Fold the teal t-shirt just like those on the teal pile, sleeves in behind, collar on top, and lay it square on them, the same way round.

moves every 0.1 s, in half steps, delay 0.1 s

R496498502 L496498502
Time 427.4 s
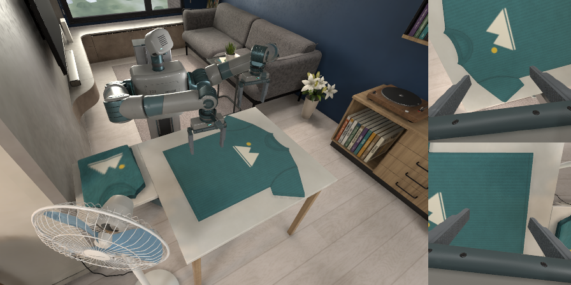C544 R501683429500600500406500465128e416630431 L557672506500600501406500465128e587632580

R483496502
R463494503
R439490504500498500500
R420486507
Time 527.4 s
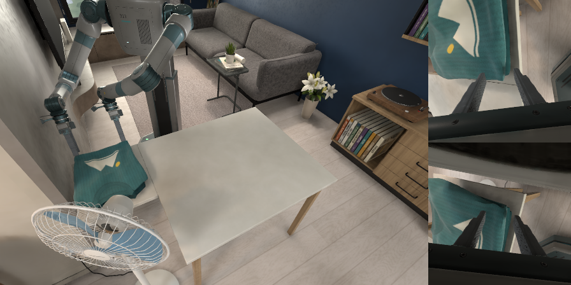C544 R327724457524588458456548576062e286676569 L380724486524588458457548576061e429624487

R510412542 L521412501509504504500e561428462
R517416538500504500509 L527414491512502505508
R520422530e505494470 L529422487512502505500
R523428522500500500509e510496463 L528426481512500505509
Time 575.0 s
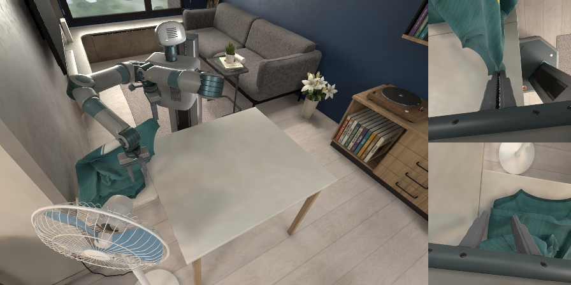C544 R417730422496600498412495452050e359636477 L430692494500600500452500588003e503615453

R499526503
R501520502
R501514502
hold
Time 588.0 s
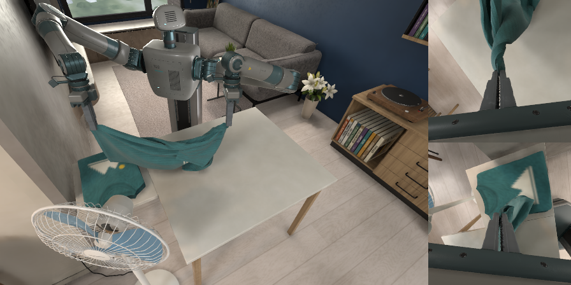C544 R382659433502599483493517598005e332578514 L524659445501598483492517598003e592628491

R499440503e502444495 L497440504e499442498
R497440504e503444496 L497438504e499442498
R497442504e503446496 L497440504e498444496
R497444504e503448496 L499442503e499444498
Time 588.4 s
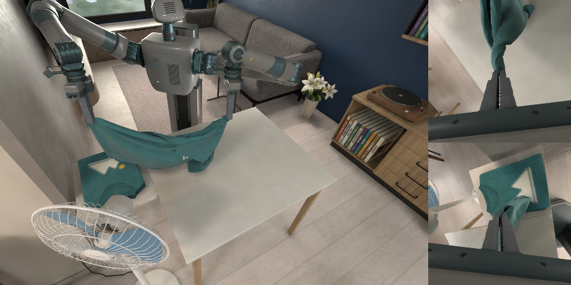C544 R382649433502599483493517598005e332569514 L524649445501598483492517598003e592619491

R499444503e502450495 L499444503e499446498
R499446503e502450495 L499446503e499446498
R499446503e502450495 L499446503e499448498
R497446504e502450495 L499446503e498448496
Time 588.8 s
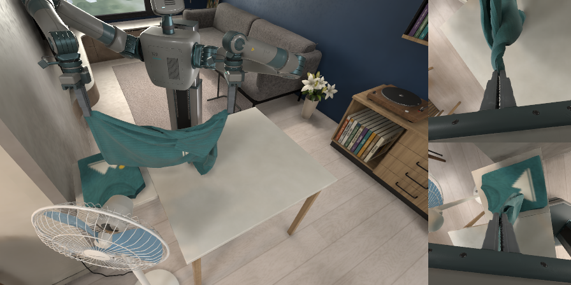C544 R382641433502599483493517598005e332560514 L524641445501598483492517598003e592610491

R497444504e500450496 L497442504e498446496
R497442504e500448496 L497440504e498444496
R499440503e502446495 L497440504e498442496
R499442503e502446495 L499440503e499444498
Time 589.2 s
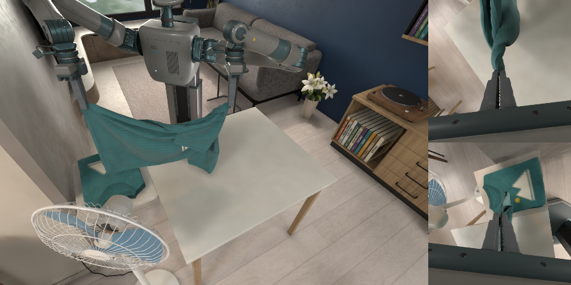C544 R382632433502599483493517598005e332551514 L524632445501598483492517598003e592601491

R499442503e502446495 L499440503e498444496
R497442504e502446495 L499440503e498444496
R497440504e503444496 L497440504e498442496
R497440504e503446496 L497440504e498442496
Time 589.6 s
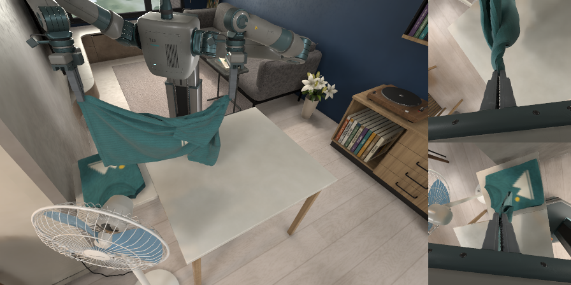C544 R382623433502599483493517598005e332542514 L524623445501598483492517598003e592592491

R497442504e502448495 L497442504e498444496
R499446503e502448495 L499444503e499446498
R499452503e501450493 L499450503e500448500
R499460503e501456493 L499460503e500454500
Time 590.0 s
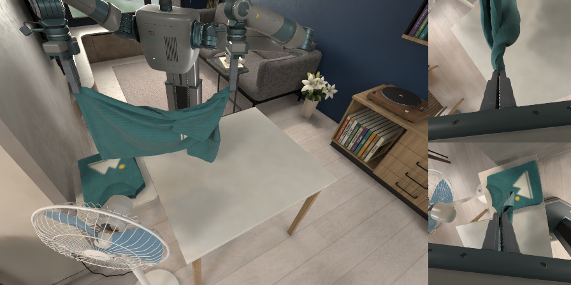C544 R382614433502599483493517598005e332533514 L524614445501598483492517598003e592583491

R497472504e501468493 L497472504e500466500
R497482504e502484495 L497482504
hold
hold
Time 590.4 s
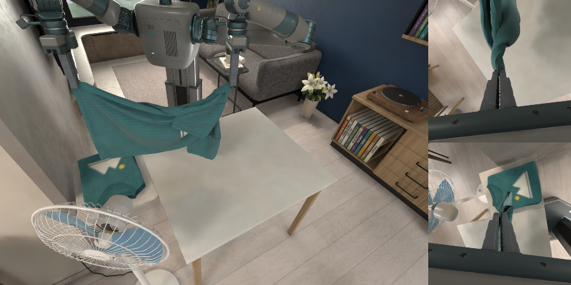C544 R382610433502599483493517598005e332527513 L524610445501598483492517598003e593577492

hold
hold
hold
hold
hold
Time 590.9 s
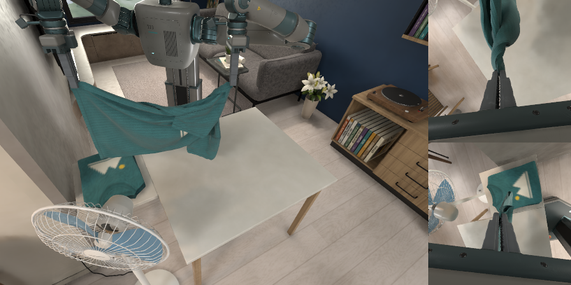C544 R382610433502599483493517598005e332527513 L524610445501598483492517598003e593577492

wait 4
B499501504
B498502513
B496504525
B493506537
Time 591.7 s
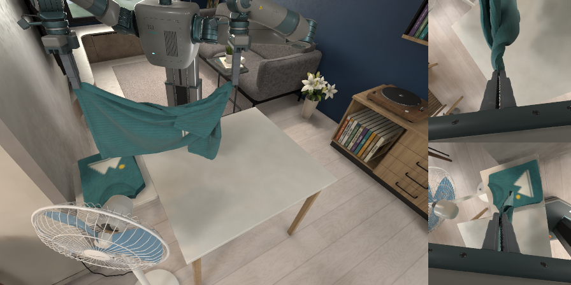C544 R386610432502599483490517598005e334527512 L527610447502599483489517598003e594577494

B491508549
B489509559
R502496504498500501500 B488510567
R499498503 B486511573
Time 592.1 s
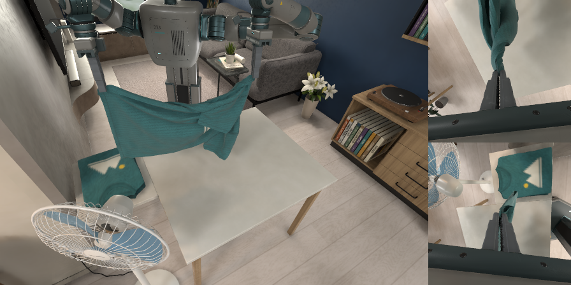C544 R413610427505599484476517596005e347527500 L551610464504599483475517595003e608577517

B486511577
B485511580
B485512581
B485512580
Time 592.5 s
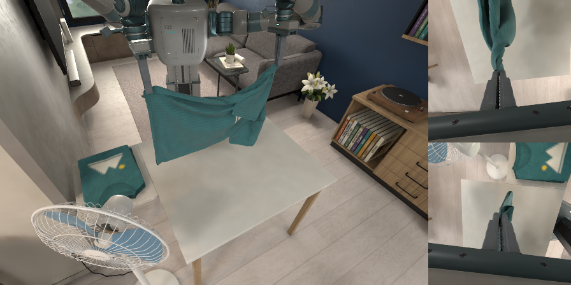C544 R454610428508599485455517588005e373527484 L580610494508599485454517587003e624577558

B486511576
B487510571
B488510563
B490508554
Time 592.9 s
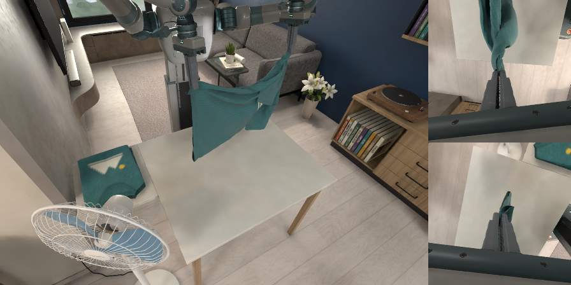C544 R492610438511599487437517576005e402527475 L601610529511598486436517575003e630577602

B492506544
B495505533
B497504520
hold
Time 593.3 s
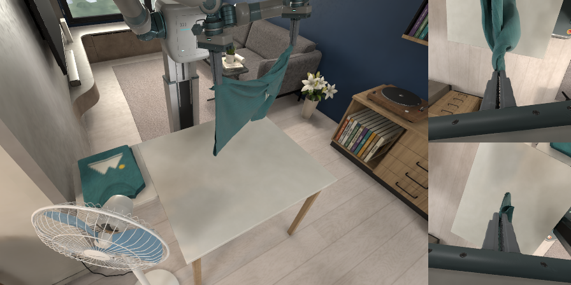C544 R511610446513598488429517568005e419527472 L609610550513598488428518567003e629577629

hold
hold
hold
hold
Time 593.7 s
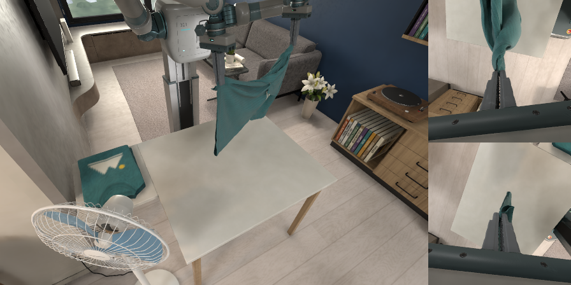C544 R512610446513598488428517568005e421527472 L609610550513598488428517567003e628577631

hold
hold
hold
hold
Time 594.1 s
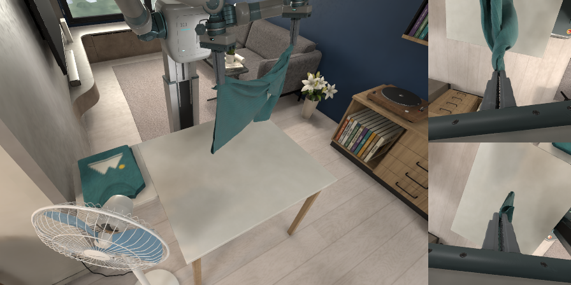C544 R513610447513598488428517568005e422527472 L609610551513598488428517567003e628577632

hold
R496498502
hold
hold
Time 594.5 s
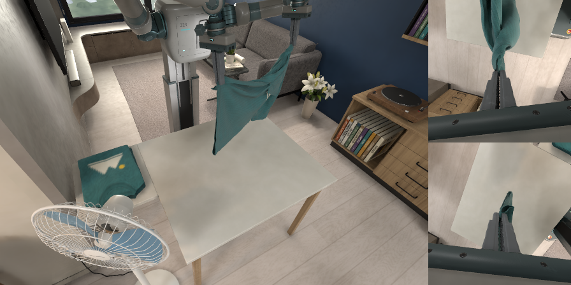C544 R512610446513598488429517568005e421527472 L609610551513598488428517567003e628577632

hold
Re501514488
Re494536471
Re489558456
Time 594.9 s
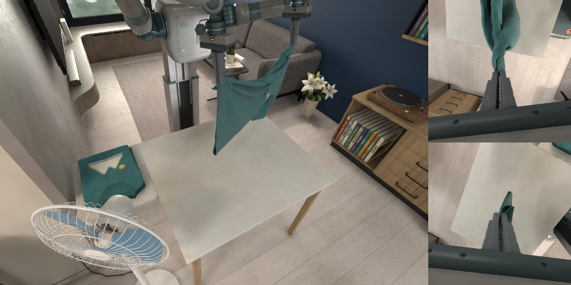C544 R513610447513598488428517568005e421527472 L609610551513598488428517567003e628577632

Re488572450
Re492578448
Re495580451
Re499582453
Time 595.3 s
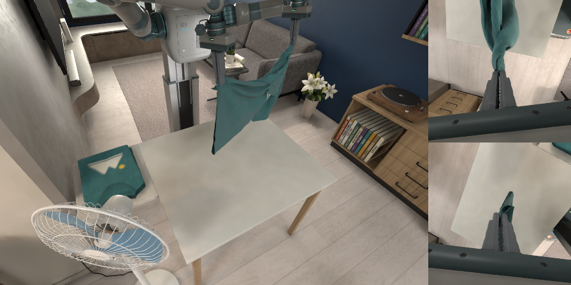C544 R513610446513598488428517568005e419536465 L609610551513598488428517567003e628577632

Re502584456
Re508586458
Re511586461
Re518588464
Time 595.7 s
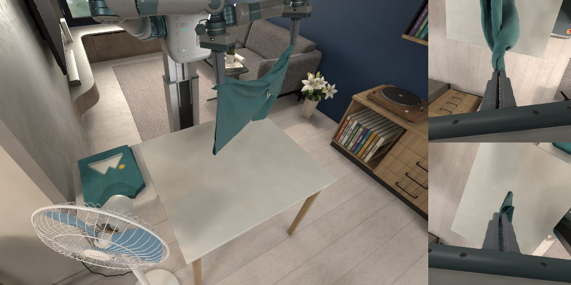C544 R513610446513598488428517568005e419549458 L609610551513598488428517567003e628577632

Re519588468 L496498502
Re524588472
Re526586476
Re532586479
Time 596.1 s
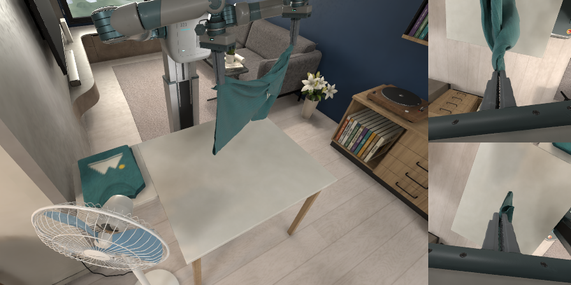C544 R512610446513598488428517568005e421563453 L609610551513598488428517567003e628577632

Re532576484
hold
hold
hold
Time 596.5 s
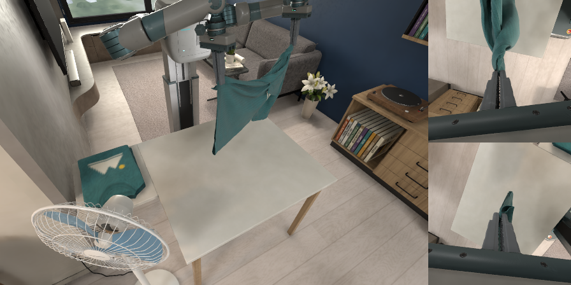C544 R513610446513598488429517568005e425575450 L609610551513598488428517567003e628577632

hold
hold
hold
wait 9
R493494481496502497500e487488502 L503492471498514496500
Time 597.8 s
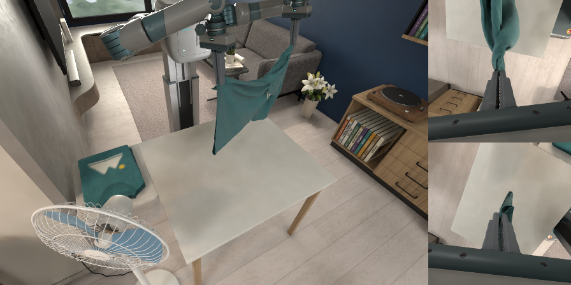C544 R512610446513598488429517568005e425575450 L609610551513598488428517567003e628577632

R487490462495504494500e477478503 L510490441498528492500
R484488443492508493500e471478504 L515486414496540488500
R483488435491508491500 L516486404496544484500
R484488434491508491500 L518486403496544484500
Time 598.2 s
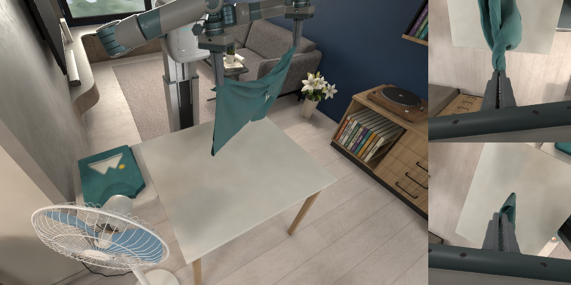C544 R511609441515598485431521569005e422573450 L611609542514598486439520577003e629576626

R487486435491508491500 L519486405496544484500
R488488437491508491500 L520486407496544484500
R488488437489508492500 L519486405495542482500
R489490434489508492500 L519486405495542482500e497488437
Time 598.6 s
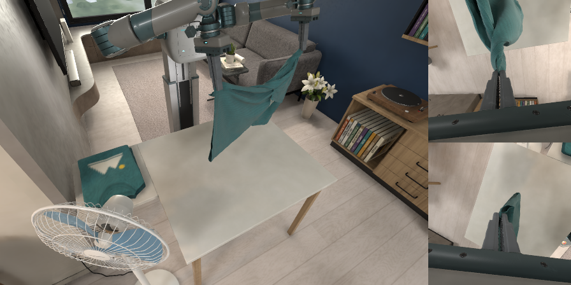C544 R510607430518596480435527571005e418572450 L615607527518596480461525589003e629574616

R489490434489508492500 L519488405495542482500e495488437
R491492433491508491500 L521488404495542482500e494490440
R493492434491508491500 L522490406497540481500e493492438
R493492434489508492500 L522492406497540481500
